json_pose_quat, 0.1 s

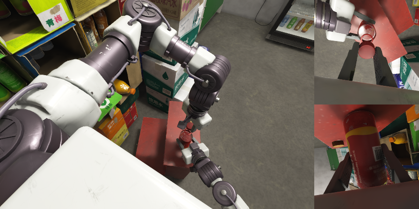R 434 79 563, 55 67 -50, -77 63 0, 58. L 429 72 711, -1 0 -100, 48 88 0, 31. Camera 115 38 1297, 48 30 -83, 53 -85 0
{"right": {"position": [0.434, 0.079, 0.563], "rotation": [0.451, -0.370, 0.783, 0.214], "gripper": 0.058}, "left": {"position": [0.429, 0.072, 0.711], "rotation": [0.003, -0.246, -0.969, -0.001], "gripper": 0.031}}

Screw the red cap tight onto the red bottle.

{"right": {"position": [0.434, 0.079, 0.564], "rotation": [0.452, -0.370, 0.783, 0.214], "gripper": 0.050}, "left": {"position": [0.429, 0.072, 0.686], "rotation": [0.002, -0.246, -0.969, 0.000], "gripper": 0.000}}
